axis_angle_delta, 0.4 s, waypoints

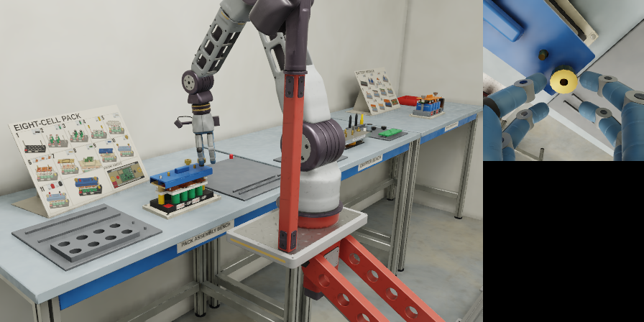R 687 -37 996, -8 -8 -99, 71 -71 0, 33, tips 18 -24 146, 18 25 147, -18 25 146, -18 -25 146. Base. Camera -374 989 1430, 64 -72 -29, -74 -67 1

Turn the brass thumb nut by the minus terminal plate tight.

position: 1.5 -0.6 0.0; rotation: 0.00 0.00 1.00 55.3; thumb: 0.0 0.0 0.0; index: 0.0 0.0 0.0; middle: 0.0 0.0 0.0; ring: 0.0 0.0 0.0
base: 0.0 0.0 0.0
